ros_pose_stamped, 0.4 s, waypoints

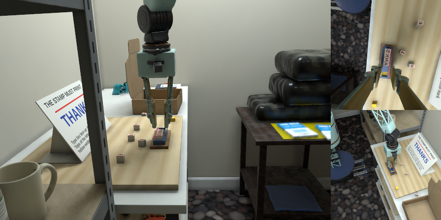R 515 -689 89, 1 -6 -100, 100 -1 1, 30. Base. Camera 400 249 400, 10 -96 -28, -100 -9 -5
pose: {position: {x: 0.5150, y: -0.6889, z: 0.0887}, orientation: {x: 0.709, y: 0.705, z: -0.018, w: 0.025}}
gripper: {position: 0.0300}
base: {forward: 0.0000, left: 0.0000, turn_left: 0.000}

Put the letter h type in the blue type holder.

pose: {position: {x: 0.5607, y: -0.8225, z: 0.1113}, orientation: {x: 0.729, y: 0.654, z: -0.094, w: 0.178}}
base: {forward: -0.0001, left: -0.0001, turn_left: 0.000}
